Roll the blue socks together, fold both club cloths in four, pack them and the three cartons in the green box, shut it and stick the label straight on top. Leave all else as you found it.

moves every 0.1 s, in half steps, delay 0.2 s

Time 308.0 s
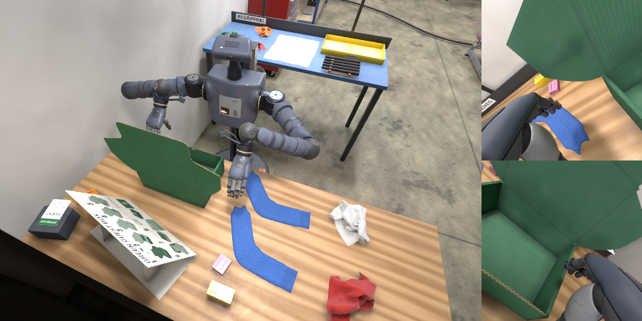C550 R413701459500600500469500405096t515488623i521606624m504606625r487607622l472604602e360684526 L500703395500600500531500595096t515512623i521394624m504394625r488393622l472396602e579690431

hold
R500496500 L500496500
R500488500e500488500 L500488500e500488500
R500478500e500476500 L500478500e500476500
R501468502e501468502 L501468502e503468501
R501460502e500462500 L501460502e500462500
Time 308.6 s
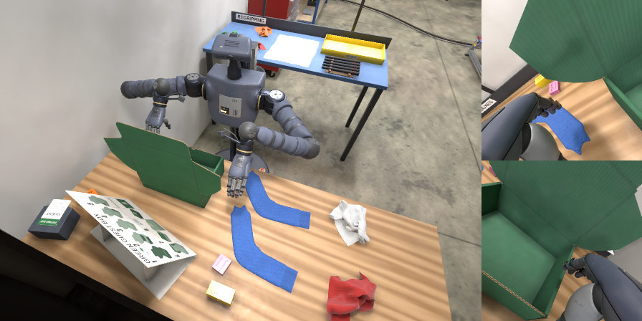C550 R413698459500600500469500405096t515488623i521606624m504606625r487607622l472604602e360682526 L500700394500600500531500595096t515512623i521394624m504394625r488393622l472396602e579687431

R500450500e501456497 L500450500e498454501
R500448500e501454496 L500448500e497452499
R500452500e499454498 L500452500e498456501
R500454500e500454500 L500454500e500456500
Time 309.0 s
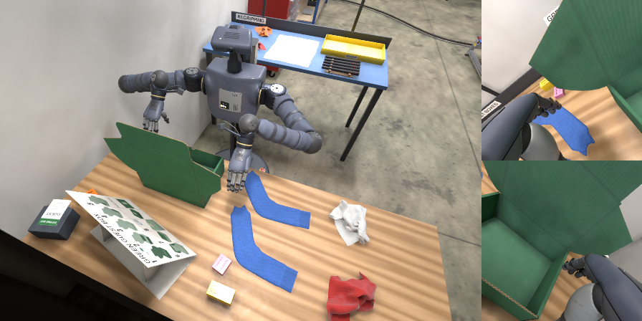C550 R413689459500600500469500405096t515488623i521606624m504606625r487607622l472604602e360675526 L500691395500600500531500595096t515512623i521394624m504394625r488393622l472396602e579680431

R500456500e500456500 L500456500e500456500
R500458500e500458500 L500458500e500458500
R500458500e500458500 L500458500e500458500
R500458500e500458500 L500458500e500458500
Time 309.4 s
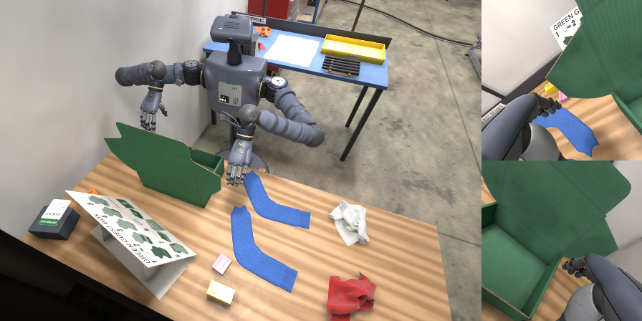C550 R413677459500600500469500405096t515488623i521606624m504606625r487607622l472604602e360662525 L500680395500600500531500595096t515512623i521394624m504394625r488393622l472396602e579668431

R500458500e500458500 L500458500e500458500
R500458500e500458500 L500458500e500458500
R500460500e500458500 L501460502e503458501
R500460500e500458500 L501458502e503458501
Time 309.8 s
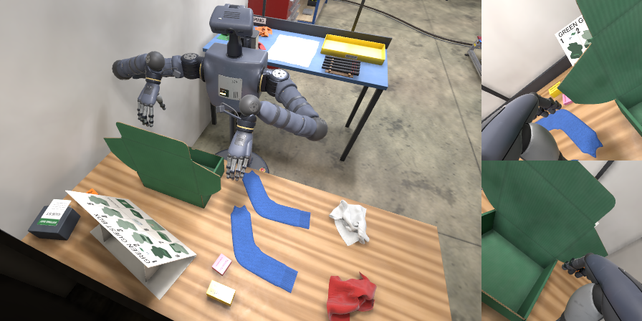C550 R413668459500600500469500405096t515488623i521606624m504606625r487607622l472604602e360653525 L500671394500600500531500595096t515512623i521394624m504394625r488393622l472396602e579658431

R501456502e500456500 L502456499e500456500
R501454502e500454500 L500456500e500456500
R500454500e500454500 L500456500e500456500
R500460500e501456502 L500458500e500458500
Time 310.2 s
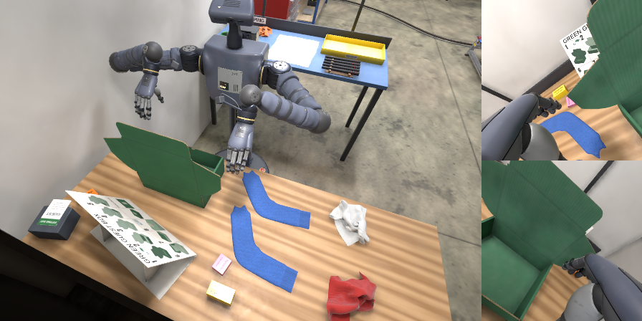C550 R413658459500600500469500405096t515488623i521606624m504606625r487607622l472604602e360643525 L500661395500600500531500595096t515512623i521394624m504394625r488393622l472396602e579648431

R500468500e501464502 L500466500e503464501
R500476500e499470503 L500478500e503472501
R500488500 L500488500e503484501
hold
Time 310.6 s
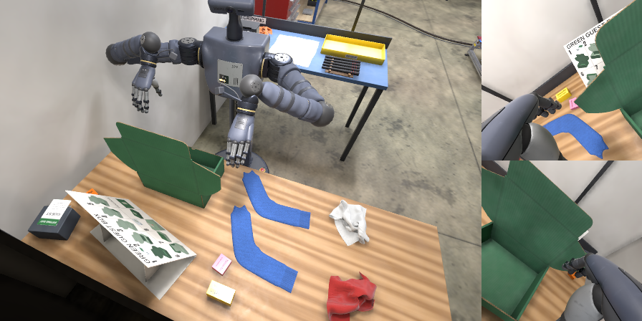C550 R413651459500600500469500405096t515488623i521606624m504606625r487607622l472604602e360635526 L500654395500600500531500595096t515512623i521394624m504394625r488393622l472396602e579640431

hold
hold
hold
hold
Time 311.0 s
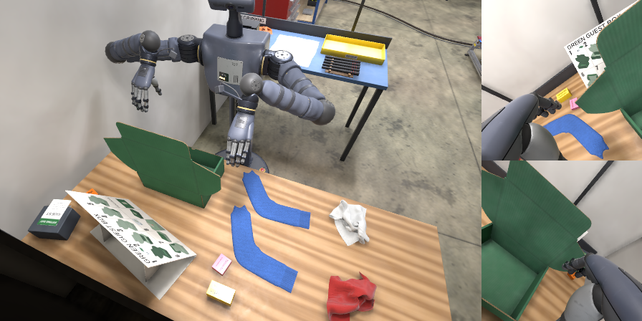C550 R413651459500600500469500405096t515488623i521606624m504606625r487607622l472604602e360635526 L500653395500600500531500595096t515512623i521394624m504394625r488393622l472396602e579640431

B500500503
B500500511
B500500522
R504498499 L504500499 B500500533
B500500543
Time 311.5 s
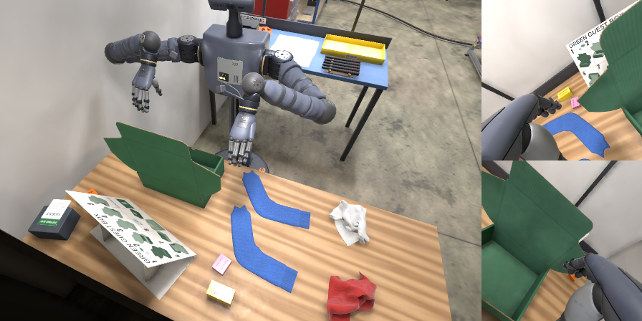C550 R415651456500600500472500404096t515488623i521606624m504606625r487607622l472604602e361634522 L504653395500600500528500596096t515512623i521394624m504394625r488393622l472396602e583640434

R504498499 L504500501 B500500552
B500500560
R502500499 L503500501 B500500566
B500500571
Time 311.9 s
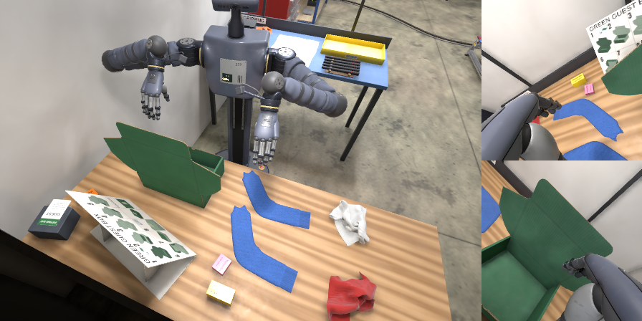C550 R430651444500600500487500401096t515488623i521606624m504606625r487607622l472604602e366634500 L527653397500600500512500599096t515512623i521394624m504394625r488393622l472396602e599640448

B500500575
B500500577
B500500577
L501498502 B500500576
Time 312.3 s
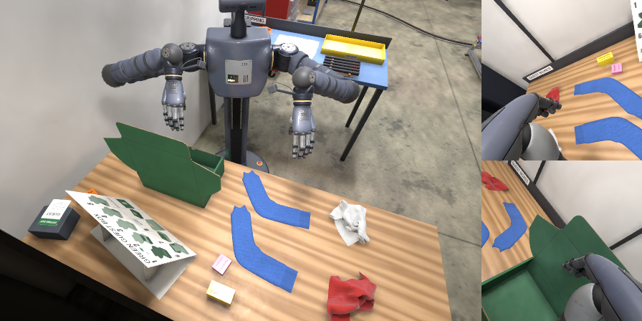C550 R454651431500600500510500401096t515488623i521606624m504606625r487607622l472604602e379634470 L560653407500600500489500599096t515512623i521394624m504394625r488393622l472396602e617640473

B500500574
B500500569
B500500563
B500500557
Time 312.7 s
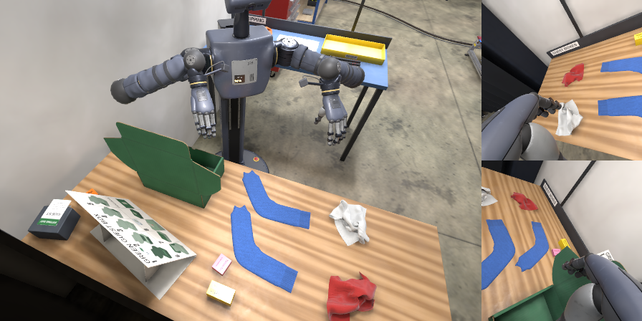C550 R481651423500600500532500405096t515488623i521606624m504606625r487607622l472604602e398634445 L589653424500600500467500594096t515512623i521394624m504394625r488393622l472396602e630640502

L497500499 B500500549
B500500539
L497500499 B500500529
B500500518
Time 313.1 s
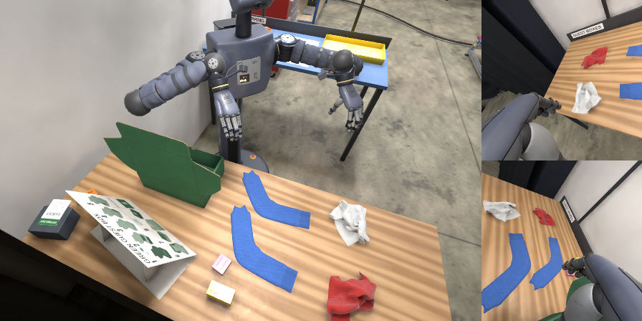C550 R499651422500600500547500411096t515488623i521606624m504606625r487607622l472604602e414634430 L606653439500600500453500588096t515512623i521394624m504394625r488393622l472396602e635640522

R496500499 L497498499 B500500508
L495498497
hold
hold
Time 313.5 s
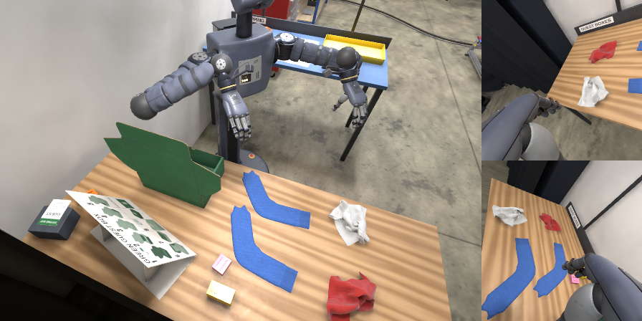C550 R503651422500600500550500413096t515488623i521606624m504606625r487607622l472604602e418634428 L609653443500600500450500587096t515512623i521394624m504394625r488393622l472396602e635640526

L503500501
hold
hold
hold
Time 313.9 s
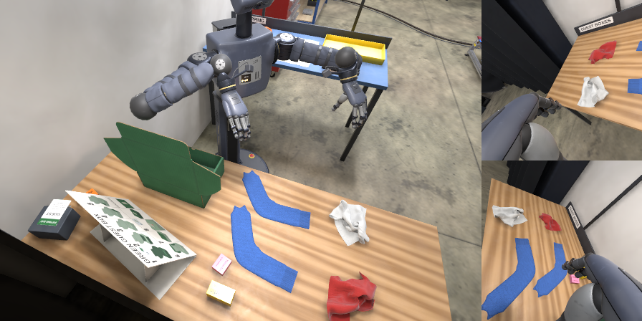C550 R503651422500600500550500413096t515488623i521606624m504606625r487607622l472604602e418634428 L609653443500600500450500587096t515512623i521394624m504394625r488393622l472396602e635640526

B500500503
B500500512
B500500526
L503500503 B500500540
R505500503 B500500552
